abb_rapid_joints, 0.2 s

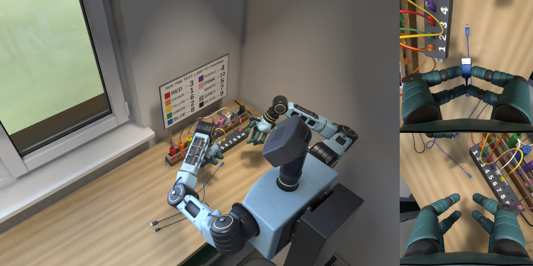R joints 8 67 2 125 89 -84 65, 425 -259 176, 25 43 -86, 87 -50 0, 21, tips 19 -19 131, 19 19 131, -19 18 131, -19 -18 131. L joints 64 1 -60 76 58 -100 72, 491 -64 121, 3 -15 -99, -99 -17 0, 10, tips 19 13 108, 19 -13 108, -19 -6 109, -19 7 109. Torso joints 677. Base. Camera -267 610 1294, 55 -45 -70, -64 -77 -2
T_ROB_R: MoveAbsJ [8.0,67.3,1.9,125.0,89.3,-83.5,65.4], vmax, fine, tool0;
T_ROB_R: g_MoveTo 21.0;
T_ROB_R: Set_thumb [18.5,-18.6,131.4];
T_ROB_R: Set_index [18.6,18.6,131.1];
T_ROB_R: Set_middle [-18.6,18.5,130.8];
T_ROB_R: Set_ring [-18.6,-18.4,130.8];
T_ROB_L: MoveAbsJ [63.8,1.4,-59.8,76.2,58.2,-100.3,72.0], vmax, fine, tool0;
T_ROB_L: g_MoveTo 10.3;
T_ROB_L: Set_thumb [18.6,13.1,108.3];
T_ROB_L: Set_index [18.6,-13.4,108.3];
T_ROB_L: Set_middle [-18.6,-6.1,109.3];
T_ROB_L: Set_ring [-18.6,6.8,109.3];
Set_torso [676.9];
Set_base [0.0,0.0,0.0];

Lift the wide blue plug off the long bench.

T_ROB_R: g_MoveTo 20.8;
T_ROB_R: Set_thumb [18.5,-19.0,131.3];
T_ROB_R: Set_index [18.6,18.2,131.0];
T_ROB_R: Set_middle [-18.6,18.1,130.8];
T_ROB_R: Set_ring [-18.6,-18.1,130.8];
T_ROB_L: MoveAbsJ [59.3,7.2,-53.9,85.7,60.4,-94.7,71.7], vmax, fine, tool0;
T_ROB_L: g_MoveTo 0.0;
T_ROB_L: Set_thumb [18.6,12.2,107.9];
T_ROB_L: Set_index [18.6,-11.5,106.9];
T_ROB_L: Set_middle [-18.6,-1.2,106.7];
T_ROB_L: Set_ring [-18.6,1.8,106.1];
Set_base [0.0,-0.1,0.0];
